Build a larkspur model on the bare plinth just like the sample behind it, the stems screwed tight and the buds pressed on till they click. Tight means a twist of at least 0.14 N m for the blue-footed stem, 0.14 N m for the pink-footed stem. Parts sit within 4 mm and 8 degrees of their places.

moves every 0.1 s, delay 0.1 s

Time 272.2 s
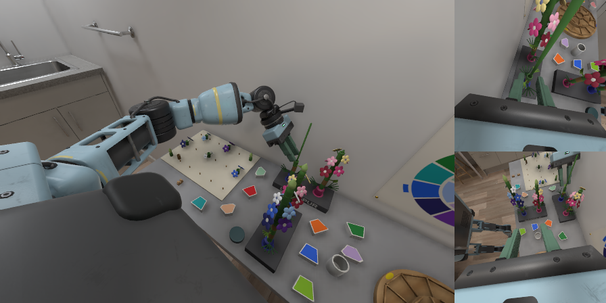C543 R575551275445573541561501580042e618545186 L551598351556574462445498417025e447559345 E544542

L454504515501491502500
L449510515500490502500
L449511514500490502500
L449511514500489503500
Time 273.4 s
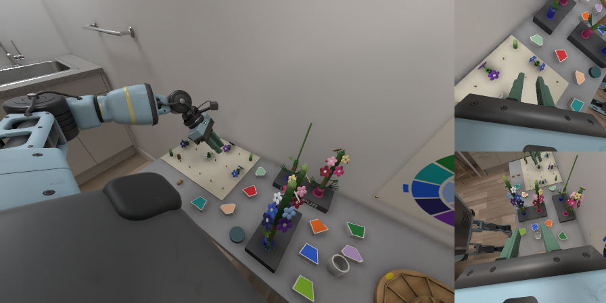C543 R575551275445573541561501580042e618545186 L487609370559580491488498401025e393548328 E544542

L448512515500489503500
L448511515500490503500
L450510514500490502500e482489483
L453510513501490502500e485492484
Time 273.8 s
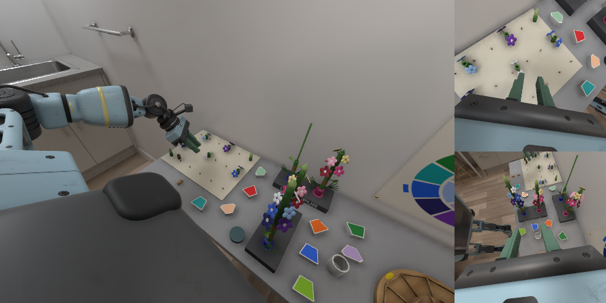C543 R575551275445573541561501580042e618545186 L464613376557582500504497400025e384542320 E544542

L461508511501491502500
L471506508500494502500
L481504506500496501500
L491503503
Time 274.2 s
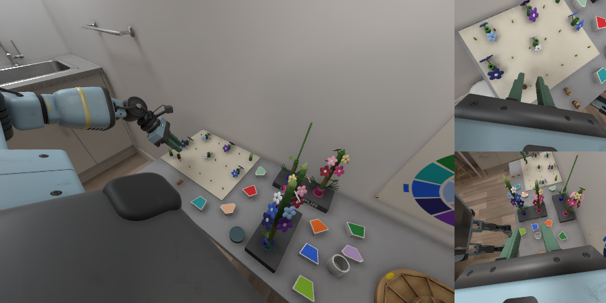C542 R575551275445573541561501580042e618545186 L449616381555584507516499401025e381539316 E544542

L497501500
hold
hold
L501509500
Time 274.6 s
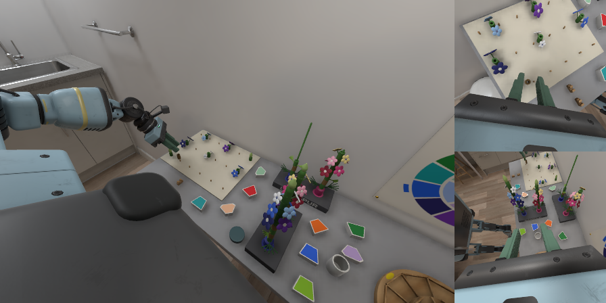C543 R575551275445573540561501580042e618545186 L448616381554584508517499401025e381539316 E544542

L501517500
L501520500
L500518500
L500516500
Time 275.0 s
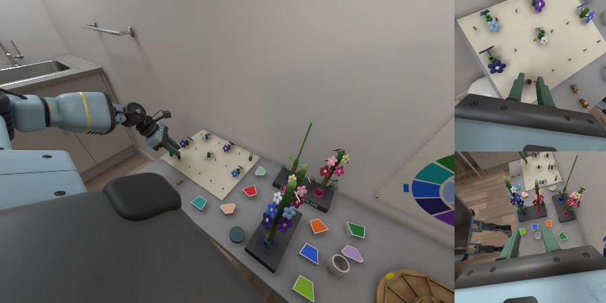C543 R575551275445573540561501580042e618545186 L448623381554584508517498401025e383541318 E544542

L499513500
L500507500
L500502500
hold
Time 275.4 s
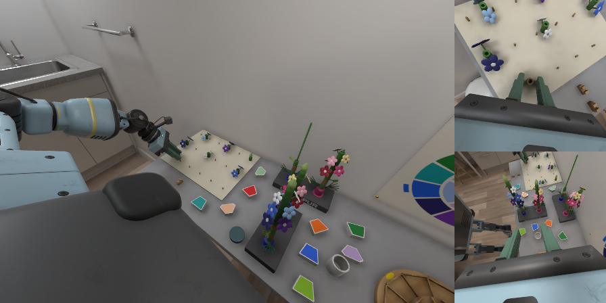C543 R575551275445573540561501580042e618545186 L448628381554584508517499401025e383542319 E544542

hold
L500500500500500500475
hold
hold
hold
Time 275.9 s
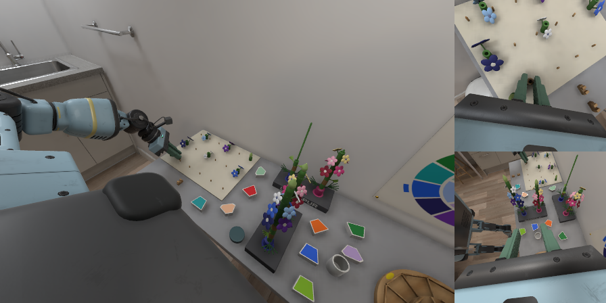C543 R575551275445573540561501580042e618545186 L448628381554584508517499401013e383542319 E544542

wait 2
L500489500
L501478500
L505469498
L512466496500501500500
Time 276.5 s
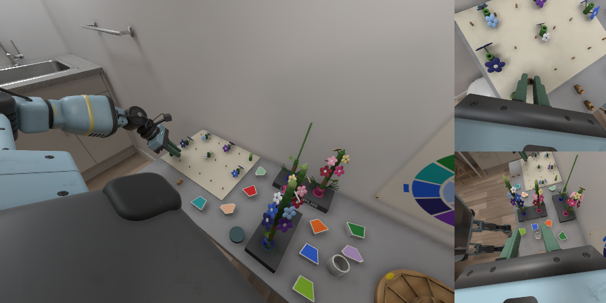C543 R575551275445573540561501580042e618545186 L448623381554584508517499401013e382541318 E544542

L526467492500502500500
L538471489500503500500
L544474487500504500500
L545474486500504500500
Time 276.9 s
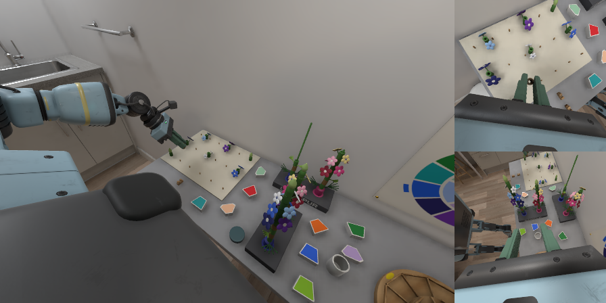C543 R575551275445573540561501580042e618545186 L461608377554584507513499401013e383539318 E544542

L545474486500503499500
L545474486500503499500
L545474486499504500500
L546474486499504500500
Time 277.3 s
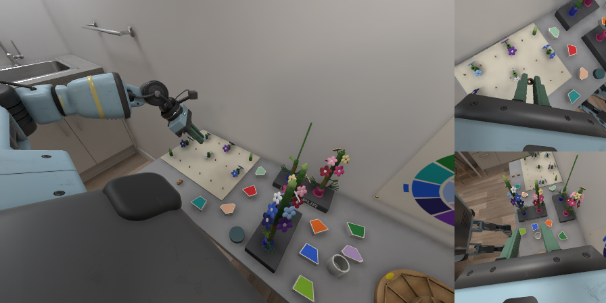C542 R575551275445573540561501580042e618545186 L480597371555584504508499400013e389544325 E544542

L546474486500503500500e526511522
L545474486500503500500
L545473486501504499500
L545475486500504500500
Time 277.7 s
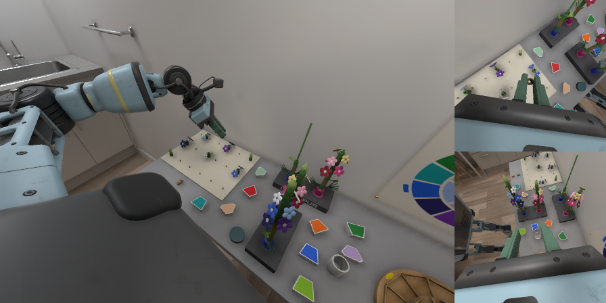C542 R575551275445573540561501580042e618545186 L500586365555584501503499400013e402549334 E544542

L546474486500503500500
L546474486500503500500
L546473486500503499500
L545474486500503500500e547493514
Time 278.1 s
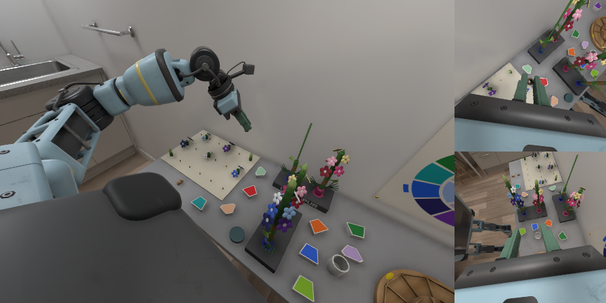C543 R575551275445573540561501580042e618545186 L520574359555584498498499400013e421550343 E544542

L545475486500503500500
L544474486501504499500
L540476487501503499500
L534480489500502500500
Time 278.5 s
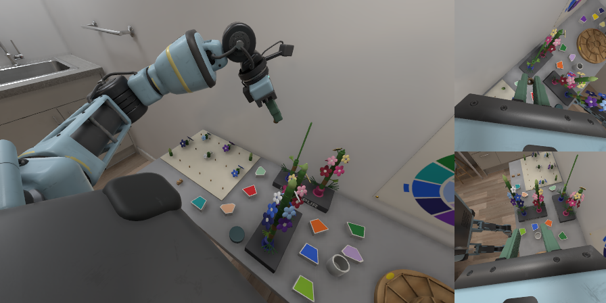C543 R575550275445573540561501580042e618545186 L539563353555583496493499400013e441546346 E544542

L525486493500502500500
L516491496
L508495498
hold
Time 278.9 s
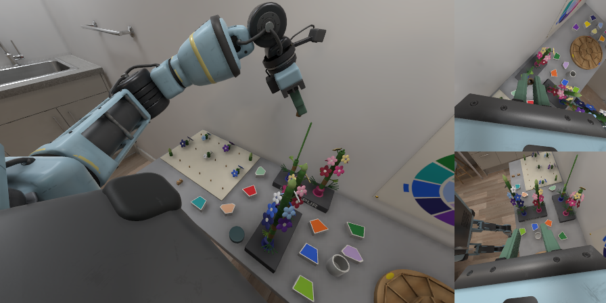C543 R575551275445573540561501580042e618545186 L549557351555584494491499400013e450543346 E544542

hold
hold
hold
L510502498
L520505496
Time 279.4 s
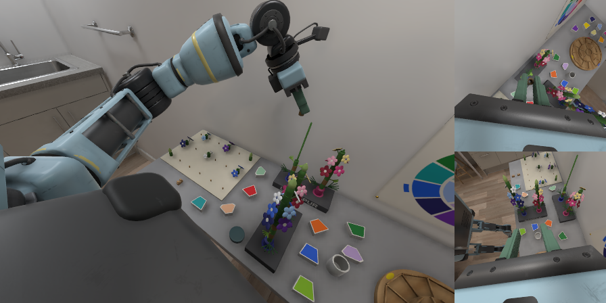C543 R575550275445573540561501580042e618545186 L550557351555583495491499400013e451543346 E544542

L521508496
L515510497
L507511499500500500500
L502513500
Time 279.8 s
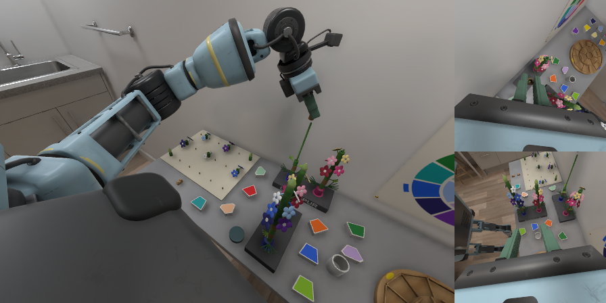C543 R575551275445573540561501580042e618545186 L557561349555584494491499400013e456545346 E544542

L500518500
L500525500
L500533500
L500541500
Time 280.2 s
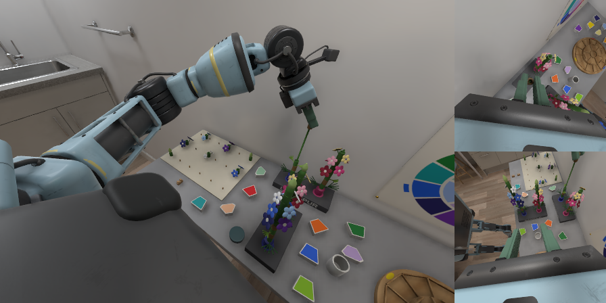C543 R575550275445573541561501580042e618545186 L557570349555584494491499400013e455550346 E544542

L500544500
L500543500e493517498
L500540500e494514498
L500534500
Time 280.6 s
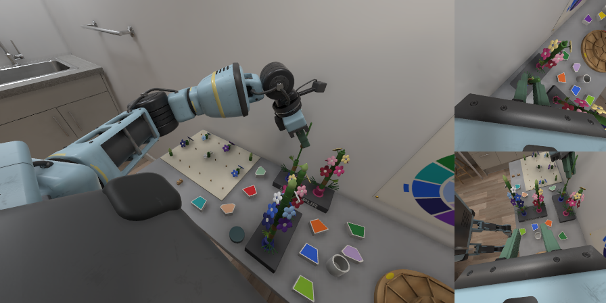C543 R575551275445573541561501580042e618545186 L557589349555584494491499400013e452558345 E544542

L500526500
L500515500
L500507500
hold
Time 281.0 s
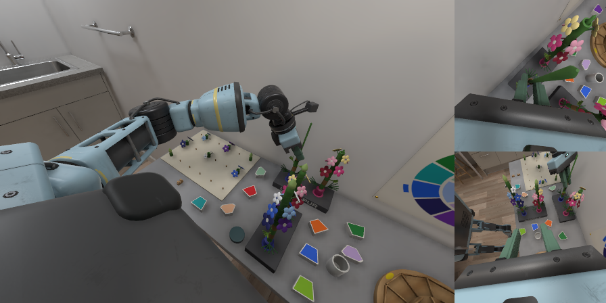C543 R575551275445573540561501580042e618545186 L557599349555584494491499400013e451562344 E544542

hold
L500500499500500500510
L500500499500500500509
hold
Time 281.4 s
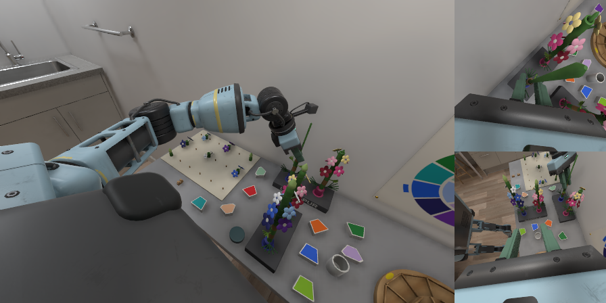C543 R575551275445573540561501580042e618545186 L557599349555584494491499400023e451562344 E544542

hold
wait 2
L495492501
L489485502500500500503
L481480505500499500500
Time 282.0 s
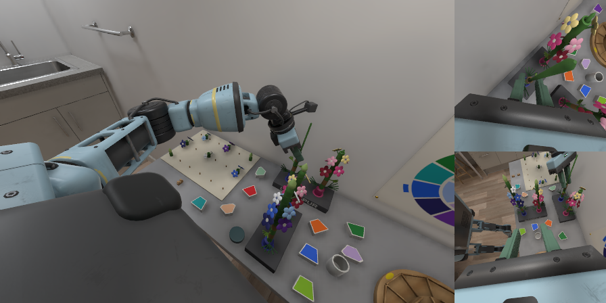C543 R575551275445573540561501580042e618545186 L555595349555583494491499400025e449560345 E544542

L473482509499496501500
L463493517499492501500
L456506524499488502500
L452514528499486503500
